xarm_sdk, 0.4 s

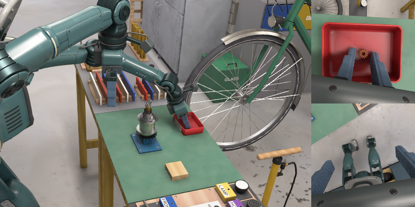R 402 -109 416, 0 0 -100, 0 -100 0, 110. L 691 331 20, 42 4 -90, 9 -100 0, 27. Base. Camera 430 -971 904, 8 85 -52, 100 -6 7
right.set_servo_cartesian([402.2, -109.0, 415.9, -179.9, 0.0, -0.2])
right.set_gripper_position(850)
left.set_servo_cartesian([690.8, 330.8, 20.1, -180.0, -25.2, 5.2])
left.set_gripper_position(206)
base.move(0.0, 0.0, 0.0)

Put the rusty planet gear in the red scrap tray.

right.set_servo_cartesian([401.9, -108.9, 415.6, -180.0, 0.0, -0.2])
left.set_servo_cartesian([691.6, 331.1, 69.0, -180.0, -25.2, 5.2])
base.move(0.1, 0.0, 0.0)
